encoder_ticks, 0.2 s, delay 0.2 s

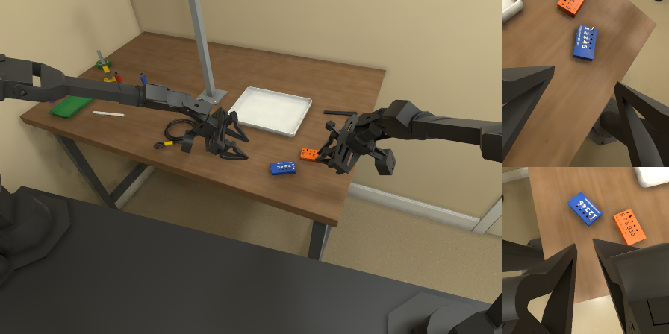R joints 28 9 116 45 35 92, 410 -189 114, 19 57 -80, 98 -16 13, 19. L joints 46 28 92 42 29 122, 411 15 95, 17 -64 -75, -95 -30 4, 66. Camera -142 -215 669, 63 25 -74, 30 -95 -6
2366,2149,3365,2563,2451,3090,19,2567,2367,3093,2524,2381,3440,66

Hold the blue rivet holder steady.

2420,2331,3159,2417,2546,3233,19,2615,2479,2952,2332,2383,3668,66
